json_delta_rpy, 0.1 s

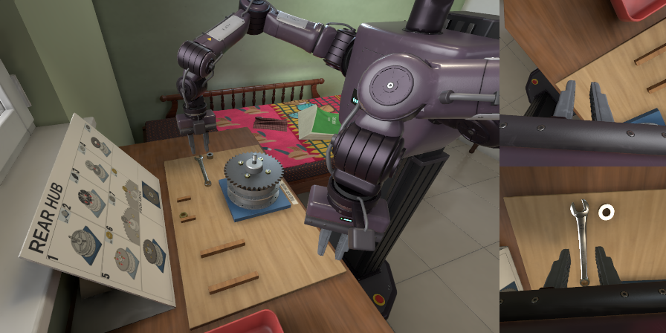R 541 -240 88, 0 1 -100, -100 -4 0, 33. L 401 266 168, 0 0 -100, 80 -60 0, 19. Base. Camera 633 459 552, -28 -74 -61, -94 34 2

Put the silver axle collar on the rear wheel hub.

{"right": {"position": {"x": 0.4, "y": -0.3, "z": -4.4}, "rotation": {"roll": -0.1, "pitch": 0.0, "yaw": -0.7}}}
